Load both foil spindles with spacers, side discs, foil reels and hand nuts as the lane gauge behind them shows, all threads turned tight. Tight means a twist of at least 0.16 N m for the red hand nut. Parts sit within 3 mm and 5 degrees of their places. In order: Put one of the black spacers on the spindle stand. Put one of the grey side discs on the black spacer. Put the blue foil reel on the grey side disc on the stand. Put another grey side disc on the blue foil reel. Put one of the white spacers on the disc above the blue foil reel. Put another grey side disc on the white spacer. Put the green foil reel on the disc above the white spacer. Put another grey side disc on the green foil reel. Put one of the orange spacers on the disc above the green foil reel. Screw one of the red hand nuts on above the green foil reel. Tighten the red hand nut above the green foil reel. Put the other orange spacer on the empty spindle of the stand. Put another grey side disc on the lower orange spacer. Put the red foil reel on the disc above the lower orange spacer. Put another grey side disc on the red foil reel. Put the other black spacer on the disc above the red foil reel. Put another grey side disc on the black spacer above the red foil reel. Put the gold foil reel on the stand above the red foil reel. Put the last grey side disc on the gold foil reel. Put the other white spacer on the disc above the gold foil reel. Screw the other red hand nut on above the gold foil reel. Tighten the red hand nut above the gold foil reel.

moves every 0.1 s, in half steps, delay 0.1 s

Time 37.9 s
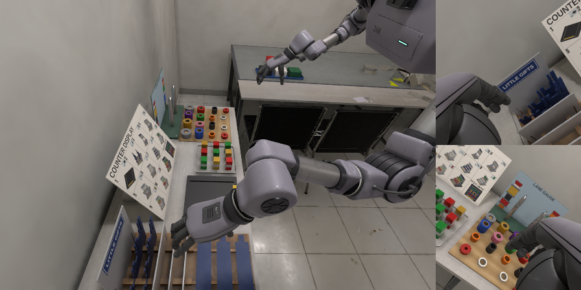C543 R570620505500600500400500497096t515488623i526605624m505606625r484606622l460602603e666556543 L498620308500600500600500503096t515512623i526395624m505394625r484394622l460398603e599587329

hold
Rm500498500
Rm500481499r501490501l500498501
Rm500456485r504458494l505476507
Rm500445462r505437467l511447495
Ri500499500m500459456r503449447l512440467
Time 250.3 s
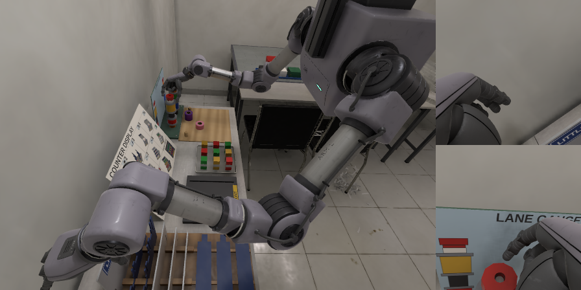C543 R444650504480589460406495535043t515506624i524587626m505543574r489540566l473538559e556618501 L443620292500600502600500502096t515512623i526395624m505394625r484394622l460398603e538605310

R496498500519466499500
R495498497519468499500
R496496495519466499500
R498498496518466501500
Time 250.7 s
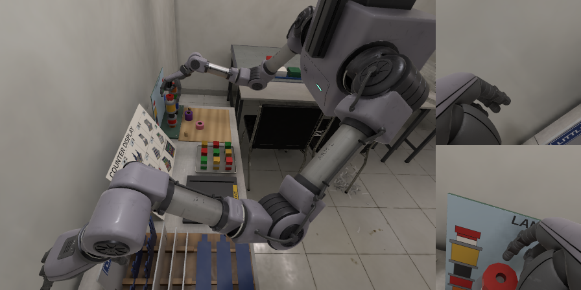C543 R443649504489594469401492511043t515506624i524587626m505543574r489540566l473538559e552616502 L443620292500600502600500502096t515512623i526395624m505394625r484394622l460398603e538605310

R497496498518466501500
R498498496519466499500
R496498495519466499500
R499498495519466499500
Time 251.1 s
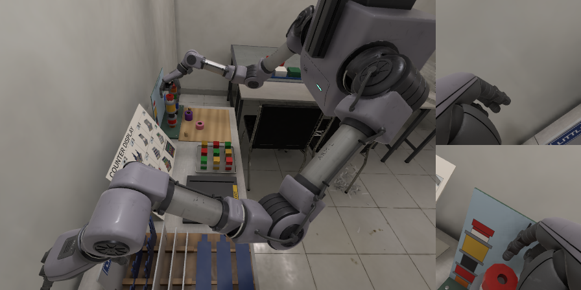C543 R443649504495598480401492485043t515506624i524587626m505543574r489540566l473538559e547614501 L443620292500600502600500502096t515512623i526395624m505394625r484394622l460398603e538605310

R498496496519466499500
R498498496519466499500
R498498496516470500500
R499498495513474501500
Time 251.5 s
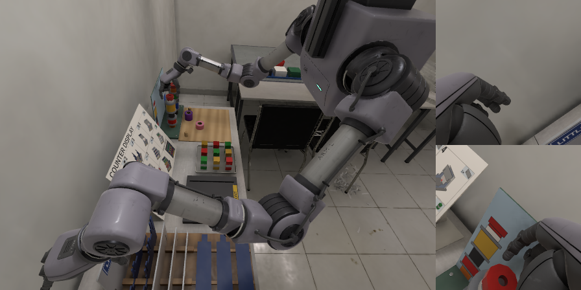C543 R442648503499600493408496460043t515506624i524587626m505543574r489540566l473538559e542612500 L443620292500600502600500502096t515512623i526395624m505394625r484394622l460398603e538605310

R499500497510482499500
hold
hold
hold
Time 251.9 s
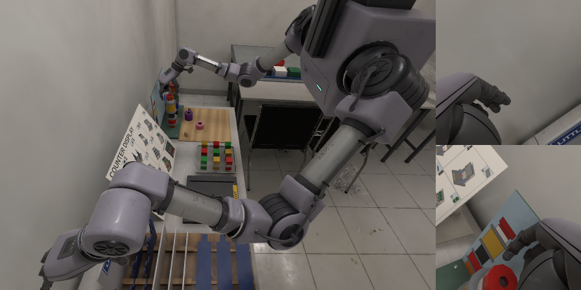C543 R442648503500600500415500448043t515506624i524587626m505543574r489540566l473538559e539611498 L443620291499600502600500502096t515512623i526395624m505394625r484394622l460398603e538605310

R500498500t500501500i500499500
Rt500504500i500496500
Rt500508500i499492500
Rt500510500i499490500
